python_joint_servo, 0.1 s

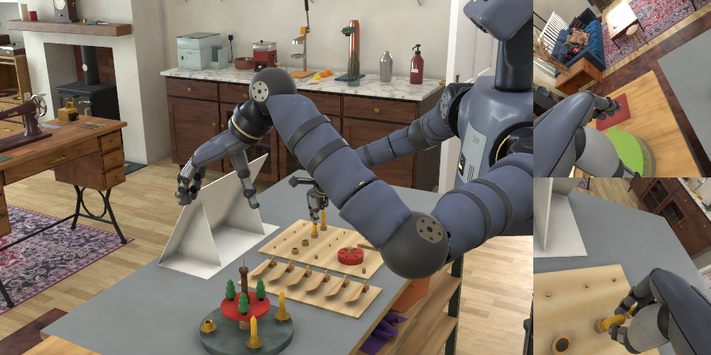R joints 2 64 -20 71 28 -58 90, 401 -682 74, 0 0 -100, 19 -98 0, 3, tips 15 32 124, 16 56 125, 6 44 72, -10 41 64, -21 39 58. L joints 80 41 -46 91 68 -93 19, 610 225 521, 0 0 -100, -94 34 0, 96, tips 15 12 123, 21 -106 124, 4 -106 125, -13 -107 122, -28 -104 102. Torso joints 907. Base. Camera 511 1235 930, 2 -94 -35, -100 -1 -3
right.servo_j([0.031, 1.110, -0.358, 1.231, 0.484, -1.017, 1.570])
right.gripper.move(0.003)
right.move_thumb(0.015, 0.032, 0.124)
right.move_index(0.016, 0.056, 0.125)
right.move_middle(0.006, 0.044, 0.072)
right.move_ring(-0.010, 0.041, 0.064)
right.move_little(-0.021, 0.039, 0.058)
left.servo_j([1.404, 0.722, -0.796, 1.588, 1.181, -1.626, 0.327])
left.gripper.move(0.096)
left.move_thumb(0.015, 0.012, 0.123)
left.move_index(0.021, -0.106, 0.124)
left.move_middle(0.004, -0.106, 0.125)
left.move_ring(-0.013, -0.107, 0.122)
left.move_little(-0.028, -0.104, 0.102)
torso.move(0.907)
base.move(0.000, 0.000, 0.000)

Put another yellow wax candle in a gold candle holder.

right.servo_j([0.015, 1.147, -0.339, 1.292, 0.509, -1.062, 1.578])
right.gripper.move(0.000)
right.move_thumb(0.016, 0.046, 0.119)
right.move_index(0.018, 0.043, 0.120)
right.move_middle(0.006, 0.044, 0.069)
right.move_ring(-0.010, 0.041, 0.061)
right.move_little(-0.020, 0.039, 0.056)
